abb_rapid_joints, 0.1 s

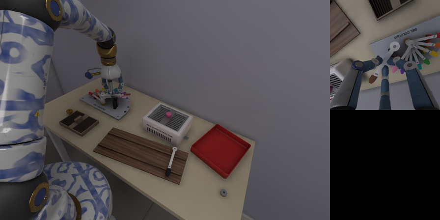R joints -46 35 -5 85 3 60 -14, 447 345 871, 0 -1 -100, 59 81 -1, 12, tips 0 -15 147, 11 7 146, -12 7 146. Torso joints 441. Base. Camera 150 -260 1323, 57 52 -64, 72 -69 9
MoveAbsJ [-45.7,35.2,-5.4,85.3,2.9,60.1,-14.3], vmax, fine, tool0;
g_MoveTo 12.1;
Set_thumb [0.0,-14.8,146.9];
Set_index [11.2,7.0,145.9];
Set_middle [-12.2,7.3,145.8];
Set_torso [440.8];
Set_base [0.0,0.0,0.0];

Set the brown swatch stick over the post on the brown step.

MoveAbsJ [-48.3,41.3,-6.6,75.3,4.5,63.6,-4.4], vmax, fine, tool0;
g_MoveTo 0.0;
Set_thumb [0.0,-10.7,145.4];
Set_index [9.9,4.4,144.9];
Set_middle [-11.7,4.7,145.0];
Set_base [-0.2,-0.2,0.0];
